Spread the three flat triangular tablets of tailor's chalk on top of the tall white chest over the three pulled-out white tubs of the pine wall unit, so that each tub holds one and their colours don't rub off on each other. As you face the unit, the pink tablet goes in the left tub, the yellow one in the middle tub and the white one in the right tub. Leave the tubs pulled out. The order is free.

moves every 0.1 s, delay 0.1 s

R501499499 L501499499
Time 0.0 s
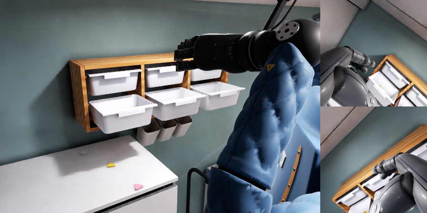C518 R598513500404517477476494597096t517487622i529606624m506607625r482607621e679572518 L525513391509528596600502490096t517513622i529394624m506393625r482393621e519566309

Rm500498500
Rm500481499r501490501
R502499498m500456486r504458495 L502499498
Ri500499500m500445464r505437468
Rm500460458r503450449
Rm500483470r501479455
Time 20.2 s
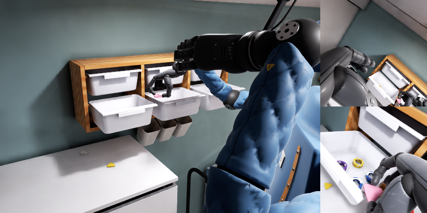C518 R498573515483597483417496555017t517523608i526568610m506545566r487542559e584579524 L525513391508528596600502491096t517513622i529394624m506393625r482393621e519566309

R497500519496502493500t501504498r500501498
R499500513498501495500t501505498m500500498
R501499506i499492497
Rt501503499i500494498
Rt501501499i500496498m500500501
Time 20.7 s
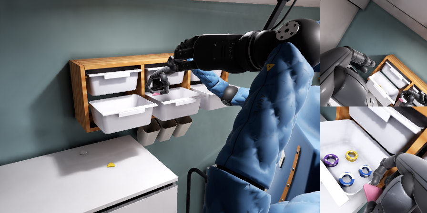C518 R497573521491597479418505556016t517523608i526568610m506545564r486543557e582576523 L525513391509528596600502491096t517513622i529394624m506393625r482393621e519566309

Rm500500502r500499502
Rt500501499m500500503
hold
hold
R501499498
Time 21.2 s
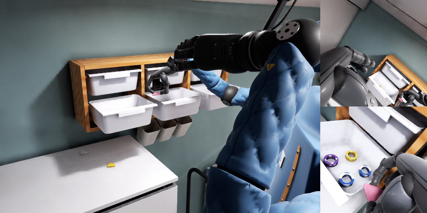C518 R497573521491597479418504557017t517523608i526568610m506545567r487542559e582576523 L525513391509528596600502490096t517513622i529394624m506393625r482393621e519566309

hold
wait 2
R497497496499504499500
R491495492498508499500
R485492488498511499500
R481491485498514498500
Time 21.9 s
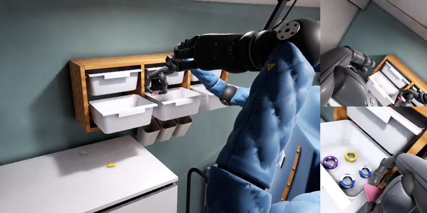C518 R495573520490597478421506561017t517523608i526568610m506545567r487542559e579575522 L525513391508528596600502491096t517513622i529394624m506393625r482393621e519566309

R478491483498517498500
R476493483498518498500
R475497485498517497500
R473502489498516497500t500502499i500495498r500500501
R474510496500514498500
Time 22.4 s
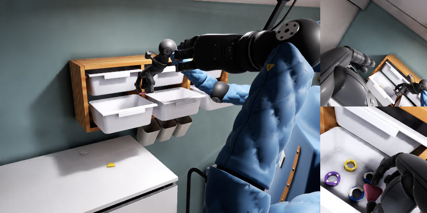C518 R481570512488597477444513582017t517523608i526568610m506545567r487542559e565567509 L525513390509528596600502491096t517513622i529394624m506393625r482393621e519566309

R476517502501510499500t500503499i499494497m500500499r500500499
R480519506501506499500m500500498r500501498
R486518508502504500500t500504499i499493497
R491519508t501505498i500492497m500500498r500501498
R493520507502501501500
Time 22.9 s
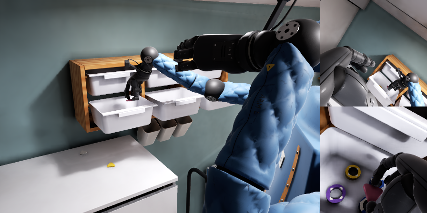C518 R468580513488597480460514590017t517523608i526568609m506545565r487542558e556563498 L525513390508528596600502491096t517513622i529394624m506393625r482393621e519566309

R494520507503500500500
R494520506503500500500t501503499i500494498
R494519506503500500500t501501499i500496498m500500501r500500501
R494519505503499500500t500501499m500500502r500499502
R495518505504496498500
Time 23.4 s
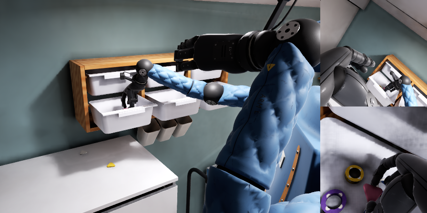C518 R463592517488598485460509591017t518523608i526568610m506545564r486543557e555566495 L525513390508528596600502491096t517513622i529394624m506393625r482393621e519566309

R497516505505495497500m500500502r500499502
R500517502504497499500i500495498
R502519500
R503516501
R503509500500500500500
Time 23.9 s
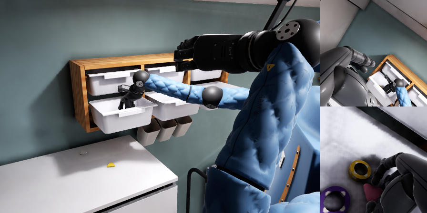C518 R461601519491599490455505589017t517523608i526568609m506545567r487542559e554569493 L525513390509528596600502490096t517513622i529394624m506393625r482393621e519566309

R502503499
R502500499
hold
hold
hold
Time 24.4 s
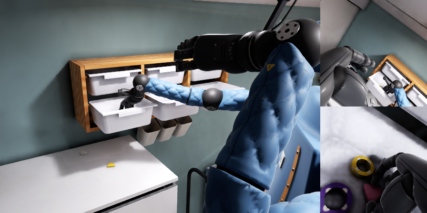C518 R461604519491599490455505589017t517523608i526568609m506545567r487542559e555571493 L525513390509528596600502490096t517513622i529394624m506393625r482393621e519566309

hold
R503498500
R504498500
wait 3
Ri500498499
Rt501500500i500499500
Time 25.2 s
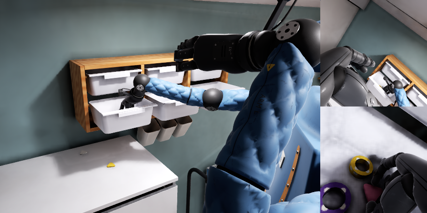C518 R462604519491599490455505589017t517523608i526568610m506545567r487542559e555571494 L525513390509528596600502490096t517513622i529394624m506393625r482393621e519566309

Rt500499500i500501500
Rt500498500i500502500
Rt499497500i500503500
Rt500494500i501507500m500499503r500499502
Rt500496500m500499505r500499505
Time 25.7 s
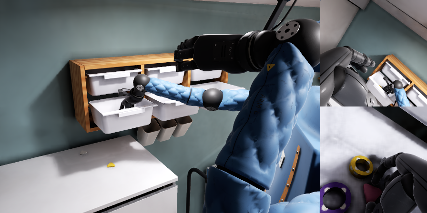C518 R461604519491599490455505589021t517520608i526571610m506545567r487541559e555571494 L525513390509528596600502490096t517513622i529394624m506393625r482393621e519566309

Ri500504499m500500505r500499505
Rm500500504r500500504
Rm500500503r500500503
hold
hold
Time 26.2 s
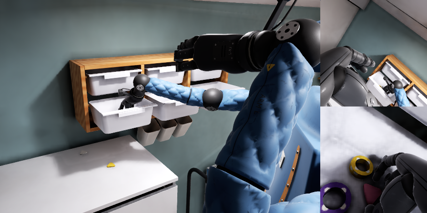C518 R461604519491599490455505589026t517517608i527576609m506544574r487540566e555571494 L525513390509528596600502490096t517513622i529394624m506393625r482393621e519566309

R503489499t500498500i500501500m500500501
R503479499
R504474497t500499500
R505474495499500500500e499483499
R506475493498499500500
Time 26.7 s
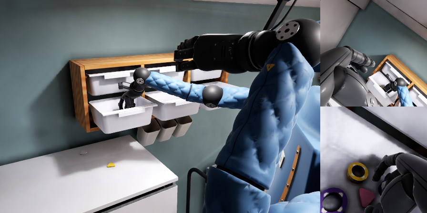C518 R462596518491599490455505589028t517515608i527577609m506544575r487540567e554568494 L525513390509528596600502490096t517513622i529394624m506393625r482393621e519566309

R506475493497499501500
R506476492497500501500
R507477491498500501500
R507477489498499502500
R508477488499499502500
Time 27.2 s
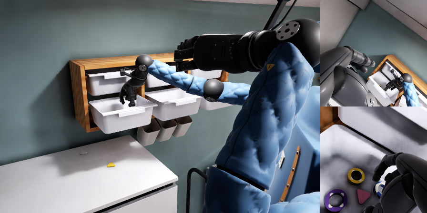C518 R464582513489598485454509588028t517516608i527577609m506544575r487540567e555562496 L525513390509528596600502490096t517513622i529394624m506393625r482393621e519566309

R510477485500499503500
R511477481501498505500
R514480475503496508500
R517483468505495511500
R519490463507495513500
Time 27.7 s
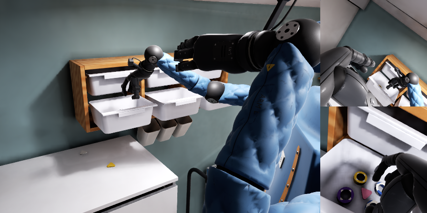C518 R470571501477597488448498586028t517516608i527577609m506544575r487540567e559568502 L525513390509528596600502490096t517513622i529394624m506393625r482393621e519566309

R520498460509494514500
R521510458511493513500e512528509
R521520458511492511500e513527508
R518531462511491509500
R514541467511490507500
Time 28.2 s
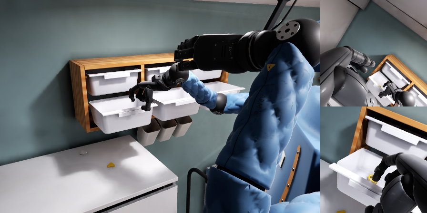C518 R480578480456590502441469575028t517516608i527577609m506544575r487540567e566583507 L525513390509528596600502490096t517513622i529394624m506393625r482393621e519566309

R508548476509490504500
R504552487507491502500
R499553496506492501500e518522506
R495553503505492499500e517516507
R491551510504492498500
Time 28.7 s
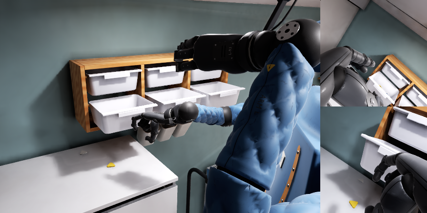C518 R480607474451587507431457559028t517516608i527577609m506544575r487540567e575597509 L525513390509528596600502490096t517513622i529394624m506393625r482393621e519566309

R489550515504492497500
R486547519504492496500
R483544523503492495500e504502502
R481537526502492494500
R480528529502492493500
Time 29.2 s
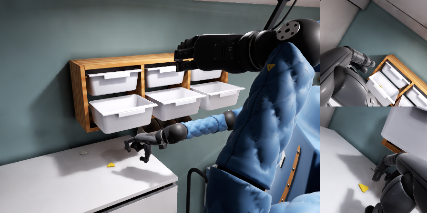C518 R472631483457590506421459546028t517516608i527577609m506544575r487540567e580601511 L525513390508528596600502491096t517513622i529394624m506393625r482393621e519566309

R481520528501493493500
R483513525501494493500
R487507520501495495500
R491503514500497497500
R496501508500498498500
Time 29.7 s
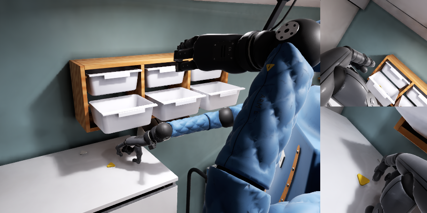C518 R463641497468595504412469535028t517516608i527577609m506544575r487540567e576597510 L525513390509528596600502491096t517513622i529394624m506393625r482393621e519566309

hold
R501498500
hold
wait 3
R500499499
hold
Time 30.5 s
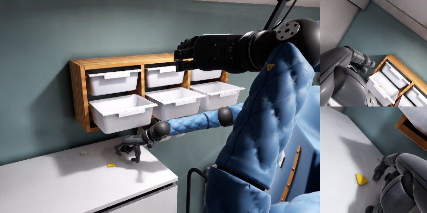C518 R462641498469595504411470534028t517516608i527577609m506544575r487540567e574596509 L525513390509528596600502490096t517513622i529394624m506393625r482393621e519566309

hold
hold
Rt501501500i500501501
Rt518508504i501513505m500501510r500499503
Rt541530501i503534506m500517537r500502523
Rt549552488i505549497m500564548r498535550
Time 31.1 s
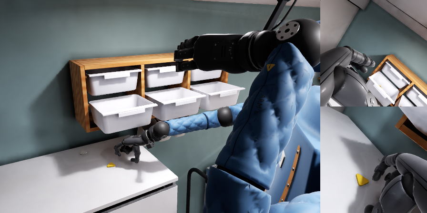C518 R462641498469595504411470534028t529520611i527586613m506544582r487539569e574596509 L525513390509528596600502490096t517513622i529394624m506393625r482393621e519566309

Rt531565471i504544488m500597521r493587537
Rt501560465i503529483m500588486r492595506
Rt486538476i502514488
Rt489514492i500504496m500511492r497524484
Rt496499503i499495505m500487510r499505495
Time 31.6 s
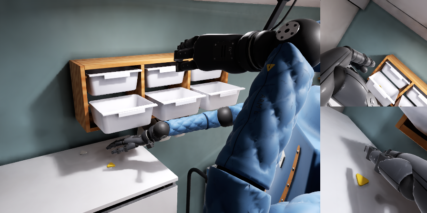C518 R462641498469595504411470534029t563600576i533641599m506650604r479637604e574596509 L525513390509528596600502490096t517513622i529394624m506393625r482393621e519566309

Rt494491511i498486513m500438522r503468517
Rt487485515i497476518m500401491r508415508
Rt478482514i498481513m500414449r508404466
Rt481488507m500456445r504438441
Ri499491504
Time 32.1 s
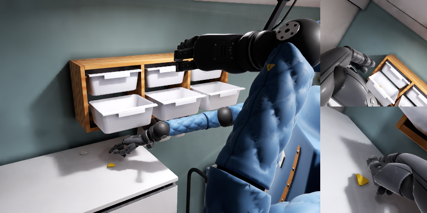C518 R462641498469595504411470534000t548586591i530619617m506548600r486555606e574596509 L525513390509528596600502490096t517513622i529394624m506393625r482393621e519566309

Rt496495502
Rt498496503m500500494r500501495
R501501499m500501495
R499510498t499499500
R497519497
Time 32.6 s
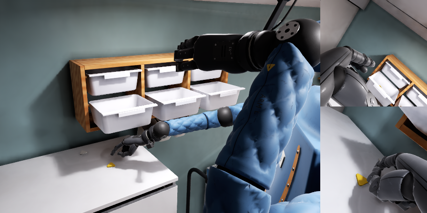C518 R461642498469595504411470534000t536577596i529610621m506540565r487538560e574597508 L525513390509528596600502490096t517513622i529394624m506393625r482393621e519566309

R497522497
R498519497
R500514499500501500500
R501508500
Re497498498
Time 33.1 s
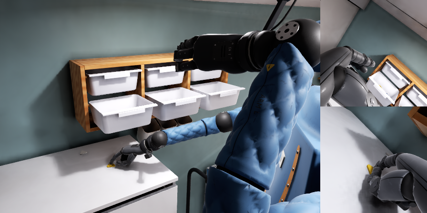C518 R459653497469595504411470534000t536577595i530611620m506540565r487538560e572601503 L525513390509528596600502491096t517513622i529394624m506393625r482393621e519566309

hold
hold
R506501495
R511500490i500497501
R515500486i500496502
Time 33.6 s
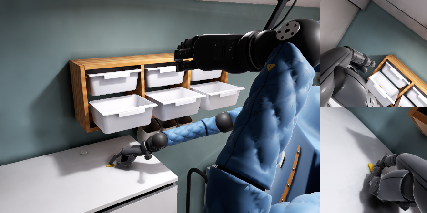C518 R460653496469595504411469535000t536577595i530613620m506540565r487538560e573600504 L525513390509528596600502490096t517513622i529394624m506393625r482393621e519566309

R517500484i499495502
R518500482
R519501482
R519501482i500495502
R518501483
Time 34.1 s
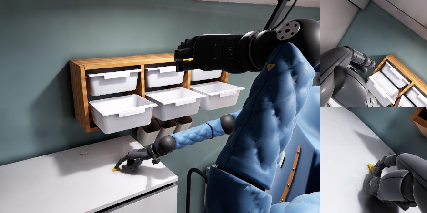C518 R468653488468595504412469535000t536577595i530611620m506540565r487538560e578604507 L525513390509528596600502490096t517513622i529394624m506393625r482393621e519566309

R515501486
R513500488i499495502
R509496493e500497502
R503490497
R496482501498500498500i500496501
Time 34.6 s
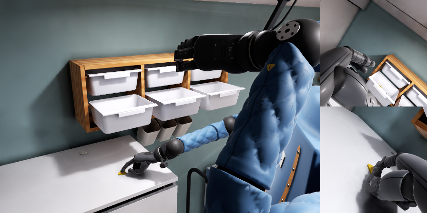C518 R475652481469595504411469535000t536577595i529608622m506540565r487538560e581605508 L525513390509528596600502490096t517513622i529394624m506393625r482393621e519566309

R491477502496501496500i500501499
R488476503495502495500i500504498
R486477503495502495500
R488481503496502496500
R492485502497501497500
